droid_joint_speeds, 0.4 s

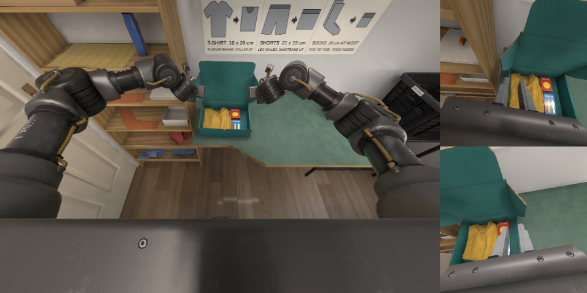R joints 69 26 -64 91 -66 -58 122, 710 -171 255, 75 1 -66, 5 -100 5, 20. L joints 83 21 -90 87 -56 -46 132, 721 112 254, 75 -6 -66, -13 -99 -5, 20. Torso joints 828. Base. Head 0 57. Camera 120 0 710, 54 0 -84, 0 -100 0

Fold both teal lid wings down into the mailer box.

[0.21, 0.01, 0.03, -0.40, -0.05, 0.60, -0.62, 0.79, 0.15, -0.01, 0.01, -0.40, 0.02, 0.63, -0.64, 0.79, 0.000, 0.000, 0.000, 0.000, 0.00, 0.00]
